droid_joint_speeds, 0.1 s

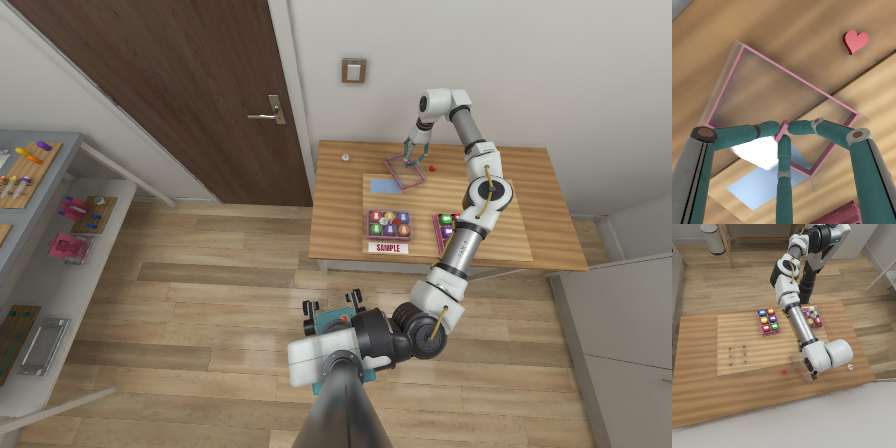R joints 116 47 -118 47 -71 93 -13, 669 -453 68, -8 2 -100, -99 -15 8, 8, tips 0 -12 200, 10 6 200, -7 5 200. Torso joints 250. Base. Camera 147 -21 897, 35 -7 -93, -21 -98 0

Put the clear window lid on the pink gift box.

[0.00, 0.00, 0.00, 0.00, 0.00, 0.00, 0.00, 0.99, 0.000, 0.042, -0.016, -0.046, -0.025, -0.015, 0.019, -0.010, -0.010, 0.000, 0.000, 0.000, 0.00]
